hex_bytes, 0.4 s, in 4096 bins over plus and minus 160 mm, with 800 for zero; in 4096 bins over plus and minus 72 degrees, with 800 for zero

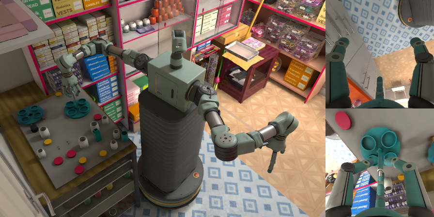R -542 1113 1247, 0 100 0, -95 0 30, 32, tips 0 -24 146, 21 9 145, -20 15 146. L 533 1026 728, 0 100 0, -76 0 66, 142, tips 0 82 147, 71 -41 147, -71 -41 147. Base. Camera 1270, 2 70 71, 100 -3 0

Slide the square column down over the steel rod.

7BD6797AB8017FD72D9738007D380082281D8017DA80D7FF800800800800800800000800800800800800800800800800800800800
